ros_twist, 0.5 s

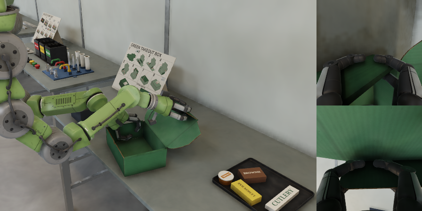R 687 -56 988, 92 1 -38, -1 100 1, 16, tips 19 -16 131, 18 16 131, -18 16 131, -18 -16 131. L 523 113 834, 64 9 -76, 77 -6 64, 16, tips 18 17 131, 18 -15 131, -18 -16 131, -18 16 130. Base. Camera 151 -1023 1522, 36 83 -42, 92 -39 1

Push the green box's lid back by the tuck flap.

right_twist: {linear: {x: -0.081, y: -0.001, z: 0.099}, angular: {x: 0.00, y: 0.30, z: 0.01}}
right_gripper: {position: 0.017}
right_thumb: {thumb_x: 0.000, thumb_y: 0.000, thumb_z: 0.000}
right_index: {index_x: 0.000, index_y: 0.000, index_z: 0.000}
right_middle: {middle_x: 0.000, middle_y: 0.000, middle_z: 0.000}
right_ring: {ring_x: 0.000, ring_y: 0.000, ring_z: 0.000}
left_twist: {linear: {x: 0.000, y: 0.000, z: 0.000}, angular: {x: 0.00, y: 0.00, z: 0.00}}
left_gripper: {position: 0.016}
left_thumb: {thumb_x: 0.000, thumb_y: -0.002, thumb_z: -0.002}
left_index: {index_x: 0.000, index_y: -0.002, index_z: 0.000}
left_middle: {middle_x: 0.000, middle_y: 0.000, middle_z: 0.000}
left_ring: {ring_x: 0.000, ring_y: 0.000, ring_z: 0.000}
cmd_vel: {linear: {x: 0.000, y: 0.000}, angular: {z: 0.000}}
